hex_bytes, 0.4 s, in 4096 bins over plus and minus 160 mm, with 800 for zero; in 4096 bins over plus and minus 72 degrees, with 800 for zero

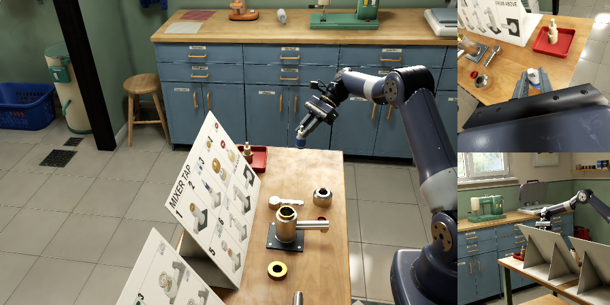R 203 734 1141, -69 63 -36, -46 1 89, 22. Camera 1649, -3 58 82, 100 6 0

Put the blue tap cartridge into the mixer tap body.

AC179367175C83989CFFF
